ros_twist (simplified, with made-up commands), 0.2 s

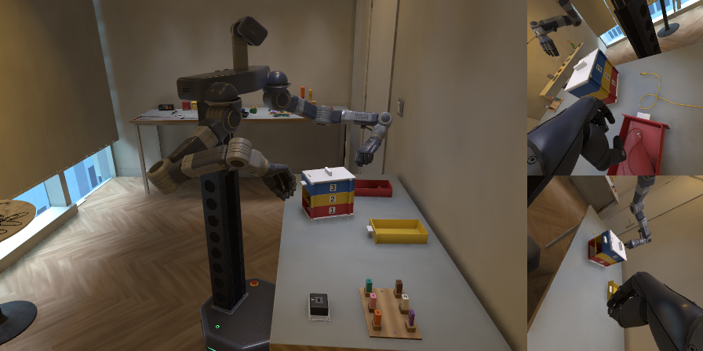R 359 -307 1093, 42 13 -90, -4 99 13, 0, tips 15 42 124, 21 51 126, 5 50 125, -12 51 122, -28 53 109. L 454 383 976, 0 0 -100, 43 90 0, 13, tips 17 -27 107, 17 -67 109, 7 -43 75, -10 -40 66, -21 -39 59. Base. Camera 814 -1244 1570, -46 81 -36, 88 48 -4

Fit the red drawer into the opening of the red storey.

right_twist: {linear: {x: 0.000, y: 0.000, z: 0.000}, angular: {x: 0.00, y: 0.00, z: 0.00}}
right_gripper: {position: 0.000}
right_thumb: {thumb_x: 0.000, thumb_y: 0.000, thumb_z: 0.000}
right_index: {index_x: 0.000, index_y: 0.000, index_z: 0.000}
right_middle: {middle_x: 0.000, middle_y: 0.000, middle_z: 0.000}
right_ring: {ring_x: 0.000, ring_y: 0.000, ring_z: 0.000}
right_little: {little_x: 0.000, little_y: 0.000, little_z: 0.000}
left_twist: {linear: {x: 0.000, y: 0.000, z: 0.000}, angular: {x: 0.00, y: 0.00, z: 0.00}}
left_gripper: {position: 0.051}
left_thumb: {thumb_x: 0.000, thumb_y: 0.115, thumb_z: 0.063}
left_index: {index_x: 0.006, index_y: -0.122, index_z: 0.056}
left_middle: {middle_x: -0.008, middle_y: -0.117, middle_z: 0.173}
left_ring: {ring_x: -0.012, ring_y: -0.074, ring_z: 0.177}
left_little: {little_x: 0.002, little_y: -0.014, little_z: 0.128}
cmd_vel: {linear: {x: 0.000, y: 0.000}, angular: {z: 0.00}}
